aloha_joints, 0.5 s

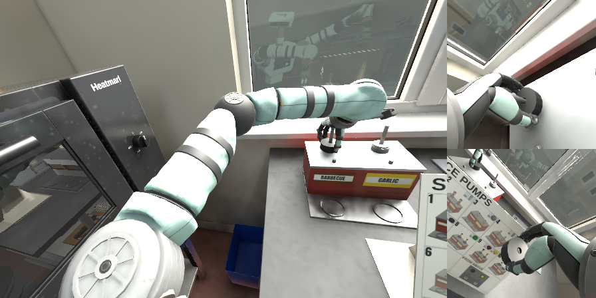R joints 115 71 -83 75 133 -77 18, 633 -239 296, 0 1 -100, 83 56 0, 47, tips 12 9 105, 19 69 105, 6 69 106. L joints 108 53 -92 68 105 -105 132, 677 284 153, 1 -2 -100, -51 -86 1, 53, tips 12 -6 105, 20 -72 105, 6 -71 105. Torso joints 181. Base. Head 54 26. Camera 159 74 498, 43 72 -54, 79 -59 -17
[1.880, 0.922, -1.607, 1.192, 1.828, -1.840, 2.303, 0.66, 0.012, -0.006, 0.105, 0.020, -0.072, 0.105, 0.006, -0.071, 0.105, 2.013, 1.239, -1.440, 1.308, 2.328, -1.342, 0.313, 0.58, 0.012, 0.009, 0.105, 0.019, 0.069, 0.105, 0.006, 0.069, 0.106, 0.181, 0.000, 0.000, 0.000, 0.938, 0.455]

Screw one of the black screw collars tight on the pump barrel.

[1.912, 0.818, -1.663, 1.036, 1.981, -2.001, 2.532, 0.43, 0.013, -0.016, 0.104, 0.020, -0.066, 0.105, 0.006, -0.064, 0.104, 2.013, 1.242, -1.439, 1.311, 2.329, -1.342, 0.313, 0.40, 0.014, 0.029, 0.102, 0.018, 0.059, 0.104, 0.006, 0.059, 0.104, 0.181, 0.000, 0.000, 0.000, 0.938, 0.454]
